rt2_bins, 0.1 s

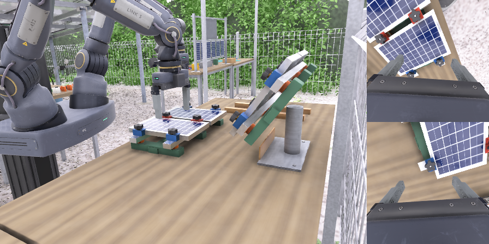R 505 -75 157, 0 1 -100, 48 88 1, 110. L 439 244 193, 1 -1 -100, -67 74 -1, 110. Base. Camera 753 -857 362, -26 92 -29, 97 25 -5

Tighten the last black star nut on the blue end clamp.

0 129 126 132 128 128 160 0 128 128 128 128 128 128 1 128 128 128
